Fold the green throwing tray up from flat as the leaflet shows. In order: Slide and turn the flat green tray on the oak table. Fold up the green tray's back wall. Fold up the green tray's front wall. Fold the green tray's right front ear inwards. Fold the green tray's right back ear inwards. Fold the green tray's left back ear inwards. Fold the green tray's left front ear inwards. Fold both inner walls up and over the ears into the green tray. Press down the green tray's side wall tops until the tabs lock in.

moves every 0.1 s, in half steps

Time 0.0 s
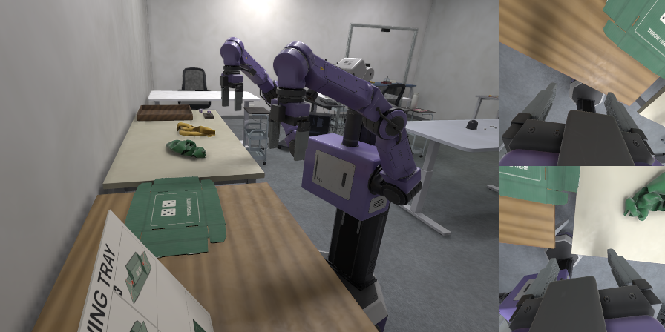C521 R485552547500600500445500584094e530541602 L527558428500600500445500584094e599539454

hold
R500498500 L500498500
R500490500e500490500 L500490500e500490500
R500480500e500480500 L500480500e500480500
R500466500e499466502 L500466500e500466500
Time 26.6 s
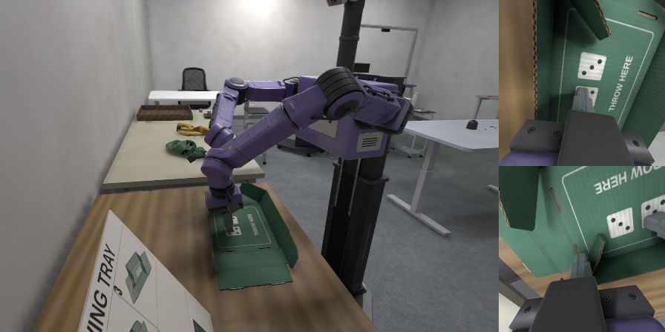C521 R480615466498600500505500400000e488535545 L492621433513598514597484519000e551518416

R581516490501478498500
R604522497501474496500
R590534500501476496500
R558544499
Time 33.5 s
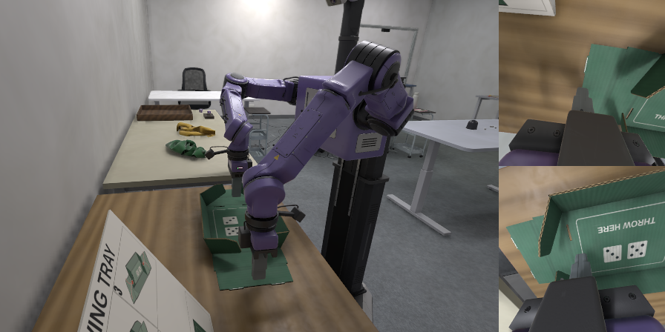C521 R495607467499600500521500402000e487529547 L512615378501600496479504598000e566504410

R471428583 L506502466
R469464610 L502502484498500499500
R468496629
R471524632504500500500
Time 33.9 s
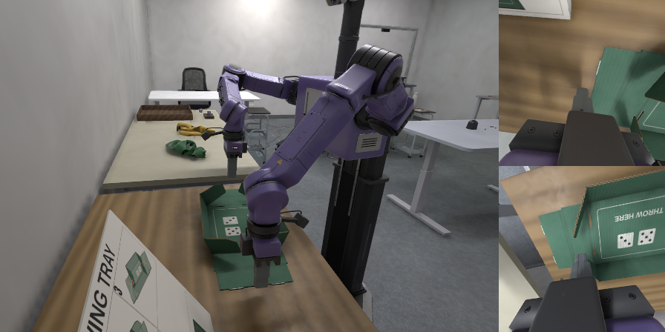C521 R490598481500600500521500402000e484523563 L513616374501600495480505598000e566505409

R474556625506500500500
R478580614508500501500
R481596602508500501500
R483586584508500501500
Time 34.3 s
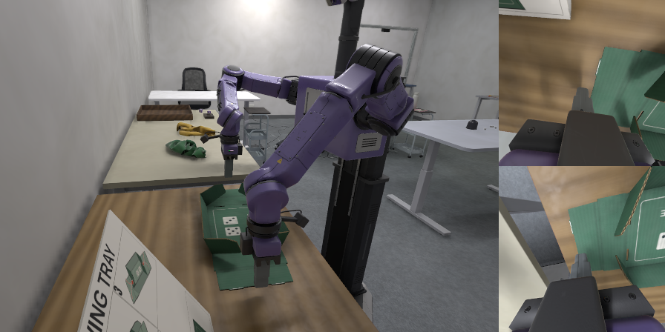C521 R486609500499600503520503402000e483526578 L513616374501600495479505598000e566505409

R489558556
hold
hold
R501504503
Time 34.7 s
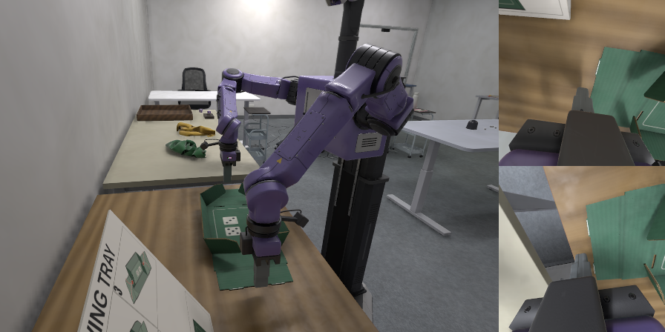C521 R485616507499600505521505402000e483528581 L513616374501600495479505598000e566505409

hold
hold
R500500500
L501500503
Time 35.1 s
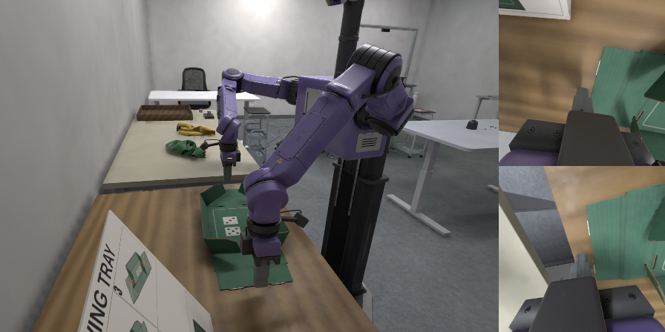C521 R485616507499600505521505402000e483528581 L513616374501600495479505598000e566505409

R504498501 L503500503
hold
L501498503
hold
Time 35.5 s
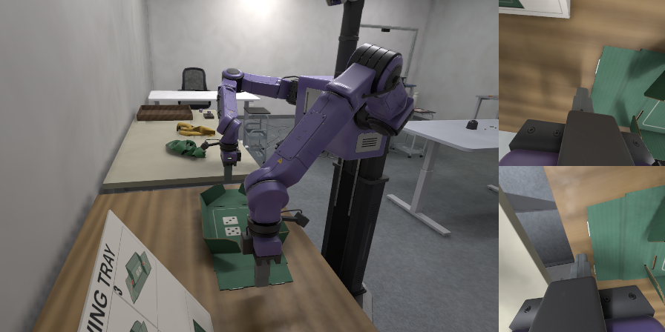C521 R485616507499600505521505402000e483528582 L513616375501600495479505598000e566504409

hold
hold
R501510496 L499510502
R503520493 L500522504
R504532489 L500532506
